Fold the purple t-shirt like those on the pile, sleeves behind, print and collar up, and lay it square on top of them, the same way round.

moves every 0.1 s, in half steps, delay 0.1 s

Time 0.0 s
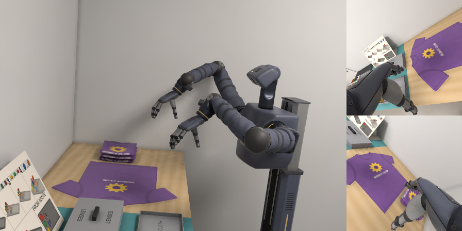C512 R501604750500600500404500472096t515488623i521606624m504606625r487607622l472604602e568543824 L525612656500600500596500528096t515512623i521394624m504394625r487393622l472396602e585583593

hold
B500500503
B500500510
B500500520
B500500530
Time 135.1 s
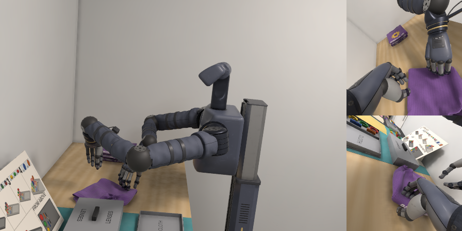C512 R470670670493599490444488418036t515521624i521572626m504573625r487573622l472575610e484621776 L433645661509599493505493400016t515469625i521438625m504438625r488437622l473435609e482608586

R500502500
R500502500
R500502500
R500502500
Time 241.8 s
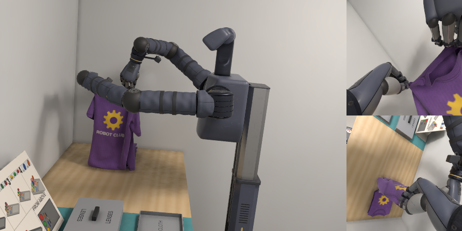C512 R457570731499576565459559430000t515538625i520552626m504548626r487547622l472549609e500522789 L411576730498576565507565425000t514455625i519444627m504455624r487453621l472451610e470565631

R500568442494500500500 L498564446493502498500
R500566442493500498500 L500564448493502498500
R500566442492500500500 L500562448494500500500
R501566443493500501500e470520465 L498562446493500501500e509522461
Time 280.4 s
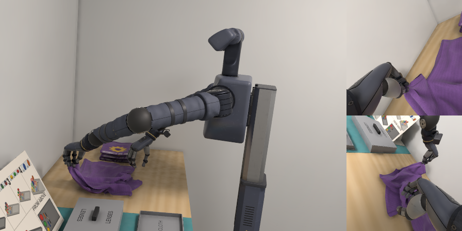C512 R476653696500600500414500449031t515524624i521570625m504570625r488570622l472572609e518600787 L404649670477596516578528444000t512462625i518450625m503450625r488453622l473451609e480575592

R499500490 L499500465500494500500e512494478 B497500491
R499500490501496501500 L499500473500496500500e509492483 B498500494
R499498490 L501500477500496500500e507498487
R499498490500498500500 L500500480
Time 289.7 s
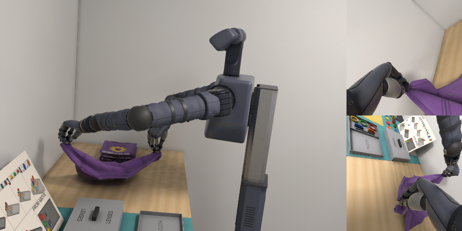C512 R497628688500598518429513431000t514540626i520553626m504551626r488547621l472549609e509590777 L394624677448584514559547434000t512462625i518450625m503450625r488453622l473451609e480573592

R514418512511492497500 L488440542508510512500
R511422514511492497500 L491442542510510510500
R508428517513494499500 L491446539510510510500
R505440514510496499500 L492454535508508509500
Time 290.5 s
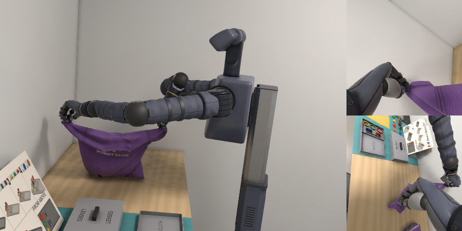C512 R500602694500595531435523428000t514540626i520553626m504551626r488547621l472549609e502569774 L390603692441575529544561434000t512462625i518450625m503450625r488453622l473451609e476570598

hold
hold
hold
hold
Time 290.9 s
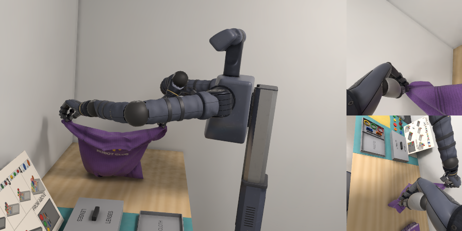C512 R500601695500595531435524428000t514540626i520553626m504551626r488547621l472549609e502569774 L390603692441575530544561434000t512462625i518450625m503450625r488453622l473451609e476570598

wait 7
R501494501 L500494503
R501488507 L498488507
R502478514503500500500e503464511 L497478514503502503500
R504468521506500500500e502440520 L497468520504504504500e493484513
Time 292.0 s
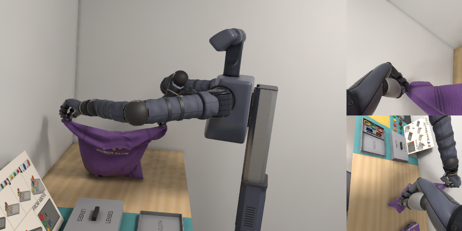C512 R500600695500595531435524428000t514540626i520553626m504551626r488547621l472549609e502568775 L390602692441575530544561434000t512462625i518450625m503450625r488453622l473451609e476569598

R502456528507498499500e509442521 L497454528504504504500e497484508
R503448535507498499500e512452524 L495446535504504507500e488476522
R506442541509498497500e519440532 L493446542504506507500e487474529
R505440545509498497500e526434536 L492440546507506507500e489474532
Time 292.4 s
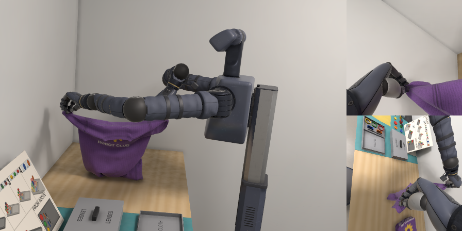C512 R501591701500593536436527428000t514540626i520553626m504551626r488547621l472549609e504557779 L389594698439572534540564435000t512462625i518450625m503450625r488453622l473451609e474566602

R503442547509498497500e530442537 L495446549506506506500e488480534
R502444548509498497500e537440539 L493444548504506507500e488478536
R503446550509498497500e539448541 L493446548504506507500
R504448551509498497500e536462535 L493448551507506507500
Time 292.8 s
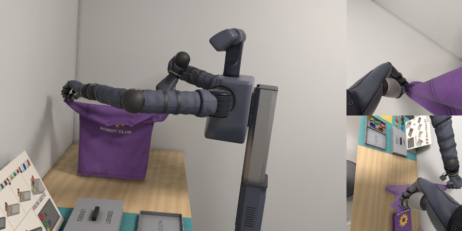C512 R501579711501591541437533429000t514540626i520553626m504551626r488547621l472549609e511543787 L387581709437567539533569435000t512462625i518450625m503450625r488453622l473451609e471560609

R503448552509498497500e542460535 L493450554507506507500
R502450554509498497500e544462535 L494452555506506506500
R502452557507498496500e547468535 L496452556504506507500
R503454558507498496500e553466535 L496454556504506507500
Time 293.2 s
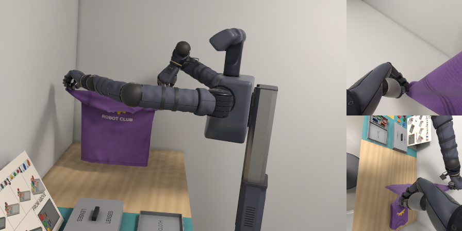C512 R502568723502589546439538430000t514540626i520553626m504551626r488547621l472549609e520535795 L386570720436563545527573437000t512462625i518450625m503450625r488453622l473451609e469556619

R503458558509498497500e549472531 L494456558503506506500
R503462555507498499500e546480528 L494460555504506504500
R500468547504498499500e545480524 L496468545504504504500
R499476537504498499500e534486518 L498478535503502503500
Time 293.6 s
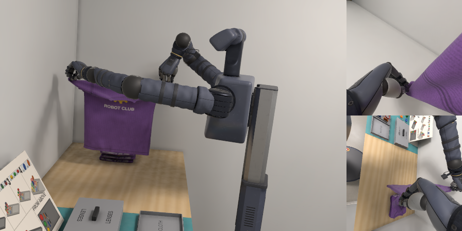C512 R503558736503586551441542431000t515541626i520553626m504551626r488547621l472549609e531529802 L385561733436559550521575438000t512462625i518450625m503450625r488453622l473451609e469551631

R501484524504500499500 L498482524503502503500
R501490513 L497488514
hold
R500498500
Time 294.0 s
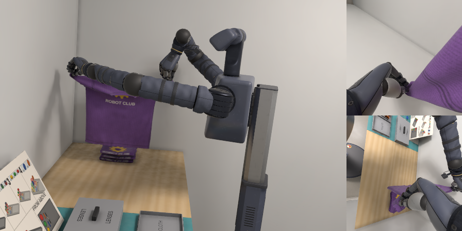C512 R503554742503585553442545432000t515541626i520553626m504551626r488547621l472549609e536527805 L384557739436557552519577439000t512462625i518450625m503450625r488453622l473451609e469550637

hold
hold
hold
hold
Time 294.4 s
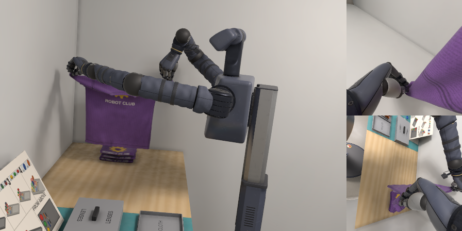C512 R503554742503585553442545432000t515541626i520553626m504551626r488547621l472549609e536527805 L384557739436557552519577439000t512462625i518450625m503450625r488453622l473451609e469550637

hold
hold
hold
hold
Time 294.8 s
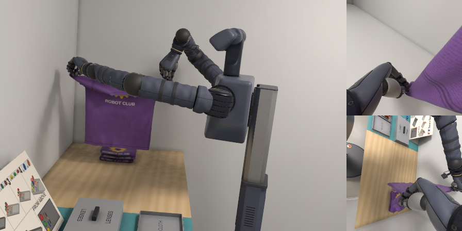C512 R503554742503585553442545432000t515541626i520553626m504551626r488547621l472549609e536527805 L384557739436557552519577439000t512462625i518450625m503450625r488453622l473451609e469550637

hold
hold
hold
hold
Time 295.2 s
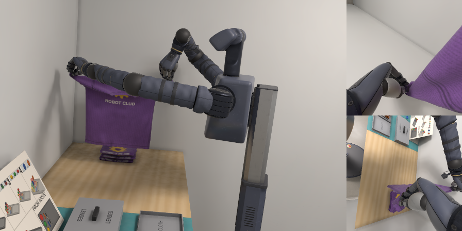C512 R503554742503585553442545432000t515541626i520553626m504551626r488547621l472549609e536527805 L384557739436557552519577439000t512462625i518450625m503450625r488453622l473451609e469550637

hold
hold
hold
hold
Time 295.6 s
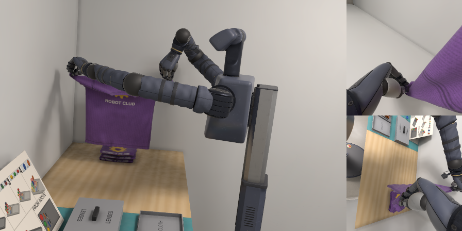C512 R503554742503585553442545432000t515541626i520553626m504551626r488547621l472549609e536527805 L384557739436557552519577439000t512462625i518450625m503450625r488453622l473451609e469550637

hold
hold
hold
R500502503 L500502503
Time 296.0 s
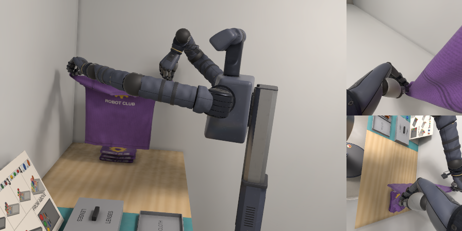C512 R503554742503585553442545432000t515541626i520553626m504551626r488547621l472549609e536527805 L384557739436557552519577439000t512462625i518450625m503450625r488453622l473451609e469550637

R501506507 L500506506499500501500
R498514513 L498514513
R498520518 L498520518499498499500
R498526521497498500500 L499528523499498499500
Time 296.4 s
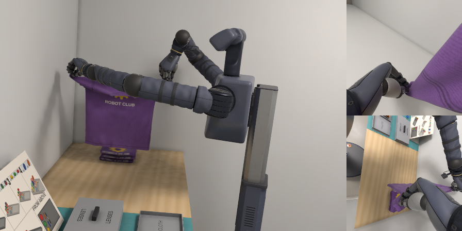C512 R502556744503585553442545432000t515541626i520553626m504551626r488547621l472549609e536529806 L384559741436557551519576438000t512462625i518450625m503450625r488453622l473451609e469551639

R497532523 L498534521497498500500
R497538517497500500500 L498540518496498498500
R497546508496500498500 L497544508
R497552494494500500500 L497554494497498500500
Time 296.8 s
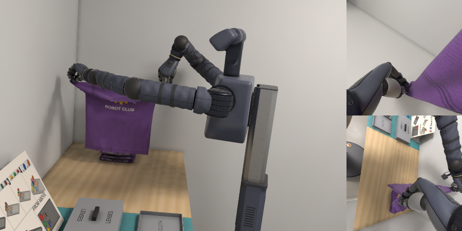C512 R502564748503586551442543431000t515541626i520553626m504551626r488547621l472549609e539535810 L384567745436559549521575437000t512462625i518450625m503450625r488453622l473451609e469555644

R498558477 L498560477497496500500
R497562459497500500500 L497562459497496497500
R498566446494500500500 L497566445497496497500
R500564442494500500500e461514479 L499564441496496498500
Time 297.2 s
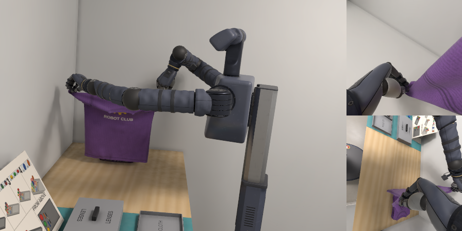C512 R501579740503588548442541429000t515540626i520553626m504550626r488547621l472549609e535541810 L383582737435561545524573436000t512462625i518450625m503450625r488453622l473451609e469568637

R500564442494500500500e460510475 L500564445496496498500
R501562443494500500500e455518473 L500560448
R501560446493502501500 L501562449497496497500
R501560446493502501500 L500558448496496496500
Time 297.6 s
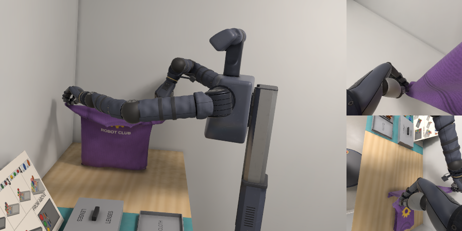C512 R501591730504589545442538428000t515541626i520553626m504551626r488547621l472549609e527544805 L383594727434563542526571435000t512462625i518450625m503450625r488453622l473451609e470576630

R501558443493502501500 L498558446496496496500
R501556443 L500556445497496497500
R501556443494502500500 L501556446497496497500
R501556441493502501500 L500554445496496496500
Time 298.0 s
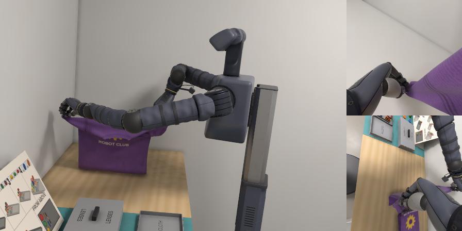C512 R501604718504591541441535427000t515540626i520553626m504551626r488547621l472549609e517550797 L383606715435565539530569434000t512462625i518450625m503450625r488453622l473451609e472583621

R501556441493502501500 L498556443496494496500
R501556441493502501500 L500554445496494496500
R500556442493502501500 L501554443496494496500
R500554442493502501500 L501552443497494494500
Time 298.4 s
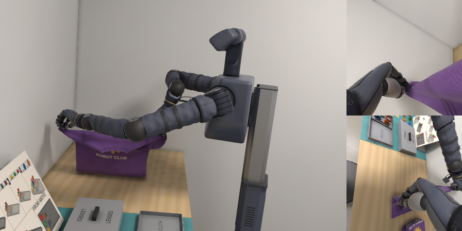C512 R501617703504593536440531427000t515540626i520553626m504551626r488547621l472549609e507560784 L383620701436569533535565433000t512462625i518450625m503450625r488453622l473451609e476591612

R503554442493504501500e474540453 L501554443497494494500
R503556442491504503500e478542451 L500552445494494494500
R500556442491504503500e481540451 L500552445494494494500
R500554442490504501500e487548454 L500552445494492494500
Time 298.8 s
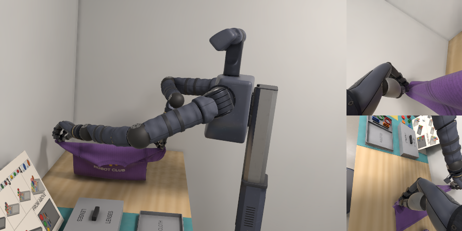C512 R501630690504595531437526427000t515540626i520553626m504551626r488547621l472549609e502569773 L383631689438573528541561433000t512462625i518450625m503450625r488453622l473451609e480595607

R500552442490504501500e491550453 L500550442496492496500
R501552443492504500500e493544455 L500550445494492494500
R501548446492502500500e497542456 L501546449496492493500
R501542452493502501500 L500540453497492494500
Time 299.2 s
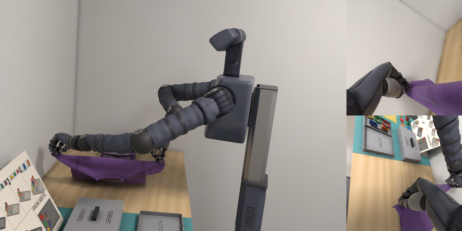C512 R501639679505597525436523427000t515540626i520553626m504551626r488547621l472549609e500576766 L383641678439576523547558433000t512462625i518450625m503450625r488453622l473451609e483597604

R501538458491504503500 L501536458496494496500
R501532463493504501500 L501530466496494496500
R501526469494502500500 L502526470497494494500
R501522475496502501500 L501520475
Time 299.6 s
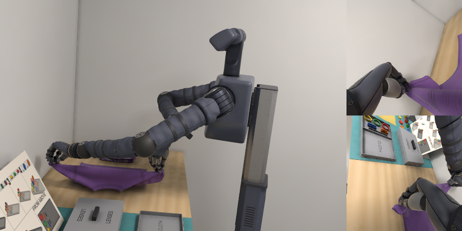C512 R501647670505598520434519427000t515540626i520553626m504551626r488547621l472549609e500584758 L383649670441579518552554434000t512462625i518450625m503450625r488453622l473451609e485599601

R500518480496502501500 L500516480499498499500
R502510487 L499510487499498499500
R502506493 L499506493499498499500
hold
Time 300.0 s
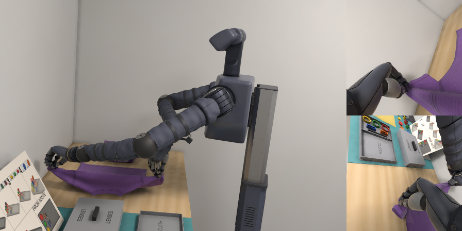C512 R501651666505598518433517428000t515540626i520553626m504551626r488547621l472549609e501588755 L383652666442580516554553435000t512462625i518450625m503450625r488453622l473451609e486600600

hold
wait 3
L501498501
hold
hold
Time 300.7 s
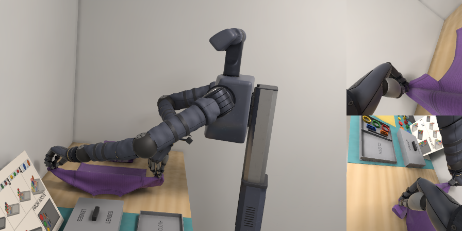C512 R501651666505598518433517428000t515540626i520553626m504551626r488547621l472549609e501588754 L383652666442580516555553435000t512462625i518450625m503450625r488453622l473451609e486600600

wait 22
R499504499499500501500 L500504500
R499510499497500500500 L499510499
R499518499496500498500 L500518497499498499500
R499526499494500500500 L500524497496496498500
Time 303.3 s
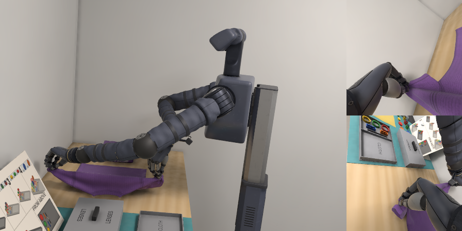C512 R500653665505599516433515427000t515540626i520553626m504550626r488547621l472549609e501590755 L383654665442580515555552435000t512462625i518450625m503450625r488453622l473451609e486601601

R499530499 L499530499496496498500
R499534501494502500500e508516506 L497532503497496497500
R500534508494504500500 L498532507499494496500
R498532516496504501500 L500532514499494496500
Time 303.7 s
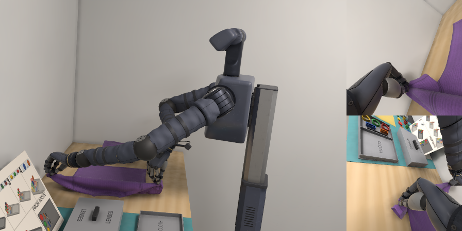C512 R500660666505599513432513428000t515540626i520553626m504550626r488547621l472549609e503594757 L382661665444582512559550436000t512462625i518450625m503450625r488453622l473451609e486604605

R500532517496504501500 L498532516499494496500
R498532513496504501500 L498528516499494496500
R500532506 L500528506
R501528499497502500500 L500524497497498497500
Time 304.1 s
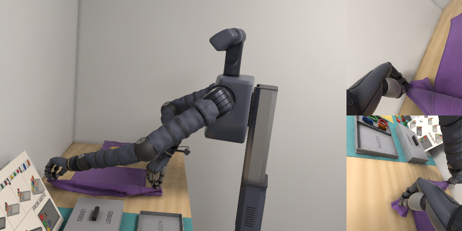C512 R500666668504599510430510429000t515540626i520553626m504550626r488547621l472549609e506597759 L382666668445583509562547438000t512462625i518450625m503450625r488453622l473451609e486607610

R500520494497500500500 L500518494497498497500
R500512494497500500500 L499508496
L500504497
hold
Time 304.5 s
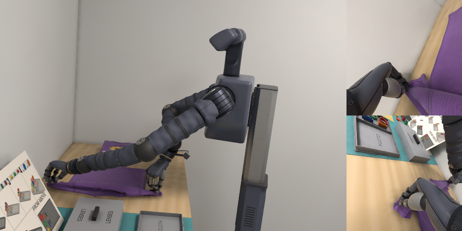C512 R500670667505600509430509429000t515540626i520553626m504550626r488547621l472549609e508601759 L382670667447584507563546438000t512462625i518450625m503450625r488453622l473451609e486608613

R500500500
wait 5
R501496504 L501496504
R501490510 L501492507499500499500
R500486517497500500500 L501490513
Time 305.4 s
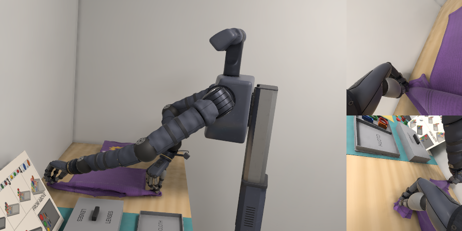C512 R500670668505600508430509429000t515540626i520553626m504551626r488547621l472549609e508600760 L382670667447584507563546438000t512462625i518450625m503450625r488453622l473451609e486607613

R499488523494500500500 L501488518499498499500
R498494524493500498500e503490533 L501492521497498500500
R498500524494500500500 L501498521
R498510524494500500500 L502508517497500500500
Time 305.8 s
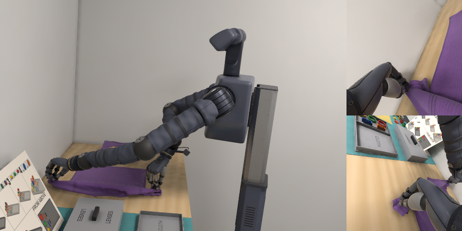C512 R500668671505600505430507429000t515540626i520553626m504551626r488547621l472549609e508599766 L382668671447585506564544438000t512462625i518450625m503450625r488453622l473451609e485607613

R498516521493500498500 L502514514
R498518518 L501514510499498499500
R498514513497500500500 L501510510
R500508506 L500506503
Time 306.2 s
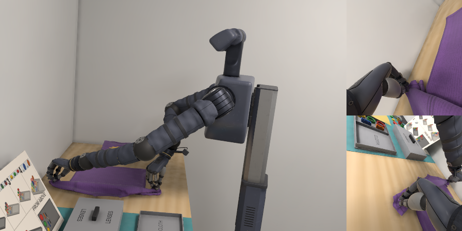C512 R499670676506600501430505429000t515540626i520553626m504551626r488547621l472549609e511600771 L383670674448585505565543437000t512462625i518450625m503450625r488453622l473451609e485608617

hold
L500500500
R500500500
Rt503527490i500483493m500493496r500501501 Lt505476491l500499500
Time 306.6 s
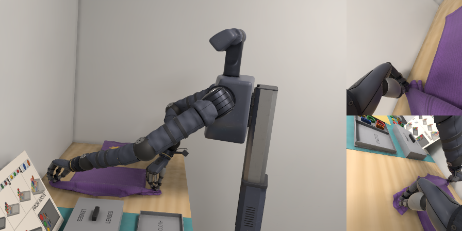C512 R499671677505600500430504429000t515540626i520553626m504551626r488547621l472549609e512600772 L383671674448585504565543437000t512462625i518450625m503450625r488453622l473451609e485609618

Rt502515494i501492497m500501498r499508502l498507501 Lt504484494i502506498m501499499r499494501l498494501
Rt500493499i501511501m500514500r499520502l498516502 Lt503501498i502491501m500489500r499487501l498485501
Rt500479499i499521499m501526501r500528500l500528500 Lt503512499i502483500m501487500r499479500l500479500
Rt500474498i499522499m501522500r500524500 Lt502516500i501482499m500483500r500484499
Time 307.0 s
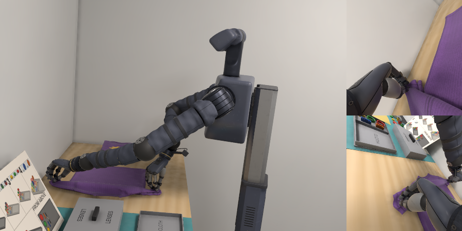C512 R499671677505600500430504429002t515540625i522557627m504557625r487559623l470560611e512600772 L383671674448585504565543437000t513461624i520446626m504444625r487445622l471442610e485609618

Rt500478499m500513499r501512499 Li501486499m500489500r501490499l501492499
Rt500490499i499508499m500506499r501505499l502506499 Lt500506500i500495499r501496500l501497500
Rt500497500i500503500 Lt500501500i500499500
Ri500501500
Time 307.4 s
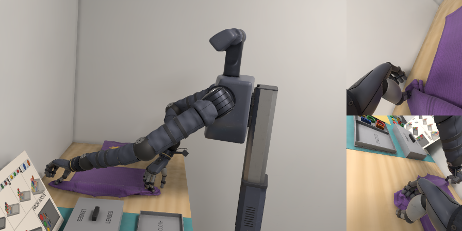C512 R499671677505600500430504429047t515516624i521578625m504577625r488578622l473579609e512600772 L383671674448585504565543437030t515475624i521431625m504431625r488431622l473429610e485609618

Rl500501500
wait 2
R500494500 L501494499
R500486500 L501486499
R500474500499500501500 L503476497497502500500
R499466501500500503500 L506466494
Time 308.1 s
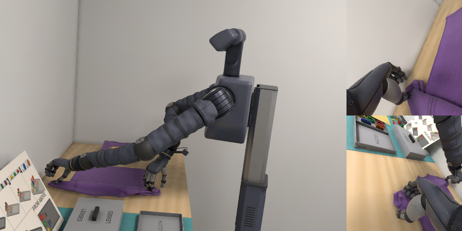C512 R499670677505600500430504429047t515516624i521578626m504577625r488578622l473580609e512600772 L383670674448585504565543437030t515475624i521431625m504431625r488431622l473429610e485608617

R497460503500502503500 L510460490497504497500e484454457
R496458507500502503500 L516458488497508494500
R487462515500504503500e493470515 L524460482496510490500
R473468526500506503500 L537466478492512486500
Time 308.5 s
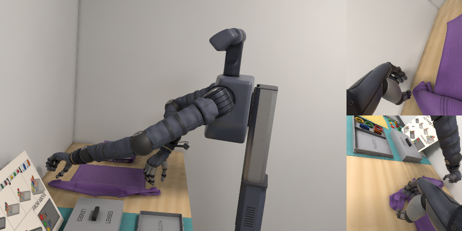C512 R498661678503600500429502429047t515516624i521578626m504578625r488578622l473580609e510594775 L386661672450586504563540433030t515475624i521431625m504431625r488431622l473429610e481596605

R455474540500508503500 L546470473489516483500
R445476552500510503500 L556472472486520480500
R435478562500512503500 L561476472488522478500
R431482566500514503500e512464541 L566480470488522478500
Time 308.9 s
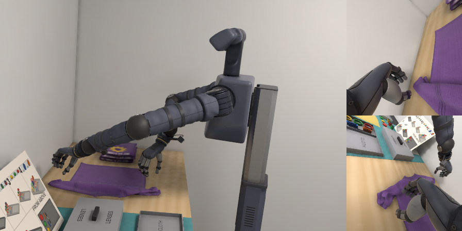C512 R490656685501600500425501434047t515516624i521578626m504578625r488578622l473580609e511589781 L395655667459591502559528424030t515475624i521431625m504431625r488431622l473429610e478580598

R429488565501514501500e510464537 L566484470488522478500
R434492561500512500500e512472530 L561488475491520481500
R449496546500510500500e509482521 L546494481493516487500
R467500529e505490511 L533498491496512490500
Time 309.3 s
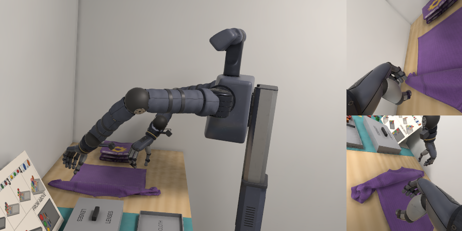C512 R475653699500600500419500441047t515516624i521578626m504578625r488578622l473580609e514582789 L409652661473596500549514414030t515475624i521431625m504431625r488431622l473429610e476557598

R475502521500504500500e504494507 L526500495497510491500e500478508
R474502522e504492507 L524500496497508494500e506492494
R471504525500504500500e504492507 L533504494499510493500e509498486
R460506536501506501500e505492509 L544504491499514490500e512496480
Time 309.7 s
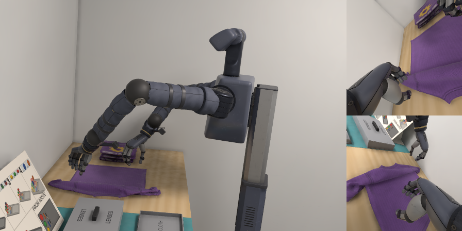C512 R469653705500600500417500444047t515516624i521578626m504578625r488578622l473580609e515580792 L415652659478598499543509410030t515475624i521431625m504431625r488431622l473429610e476551599

R449510546501508501500e505492509 L554508490496518487500e512498480
R444516551500510500500e503494506 L558512489496520487500e510500479
R442520550499510501500e500496503 L560516490496520487500e507504482
R444524548499508501500 L560522493498520486500e507508485
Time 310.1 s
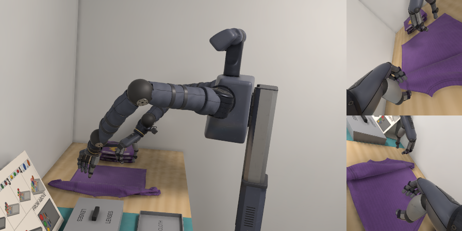C512 R457656715500600500414500450047t515516624i521578626m504578625r488578622l473580609e516578793 L428654656487599500531504405030t515475624i521431625m504431625r488431622l473429610e478551593

R447526545500506500500 L558524494499520487500
R451528541500506500500 L551524496500518489500
R458526534500506500500 L544524497499516490500e506524486
R467520529 L535522499500512492500e504524490
